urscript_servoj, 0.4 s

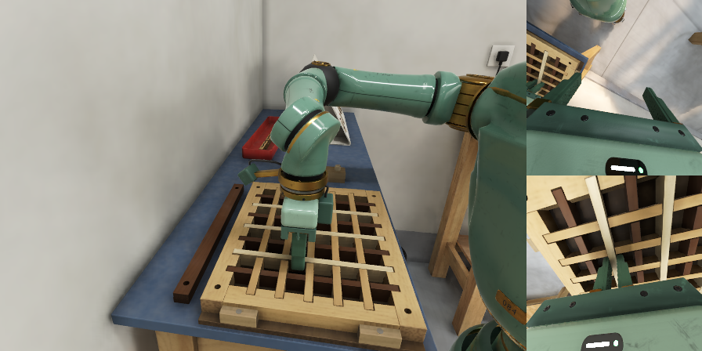R joints 111 24 -95 98 -118 104 61, 517 -73 26, 0 0 -100, -34 -94 0, 11. L joints 130 52 -72 127 -107 140 -149, 356 206 221, 0 0 -100, 0 100 0, 110. Torso joints 194. Base. Camera 644 323 361, -16 -89 -42, -98 17 0
servoj([1.9446, 0.4157, -1.6645, 1.7151, -2.0513, 1.8224, 1.0641]) # right
rq_move(229) # right
servoj([2.2711, 0.9048, -1.2498, 2.2179, -1.8623, 2.4367, -2.6075]) # left
rq_move(0) # left
set_torso([0.194])
set_base([0.000, 0.000, 0.0000])

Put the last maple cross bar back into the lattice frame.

servoj([1.9383, 0.4150, -1.6695, 1.7208, -2.0631, 1.8142, 1.0749]) # right
rq_move(199) # right
set_base([0.000, 0.000, 0.0001])
